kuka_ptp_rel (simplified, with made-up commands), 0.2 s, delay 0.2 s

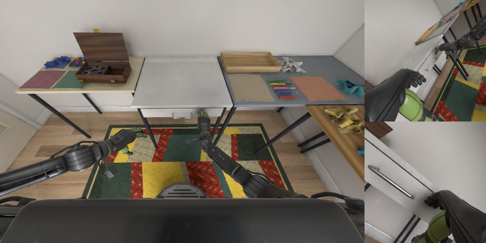R joints 15 13 -43 66 -88 -34 116, 576 -115 688, 73 1 -69, 69 2 73, 84, tips 15 -3 125, 21 96 125, 4 96 125, -12 97 121, -27 96 107. L joints -5 80 -35 138 12 -27 49, 332 211 834, 22 -15 -96, -78 56 -27, 83, tips 15 2 124, 21 -96 126, 4 -96 125, -12 -96 122, -28 -97 106. Torso joints 401. Base. Head 0 55. Camera 92 2 1363, 57 0 -82, 0 -100 0

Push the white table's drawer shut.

R: PTP_REL {A1 0.30, A2 -0.11, A3 -0.01, A4 -0.37, A5 -0.03, A6 0.10, A7 0.14}
R: GRIP(85.0)
L: GRIP(82.9)
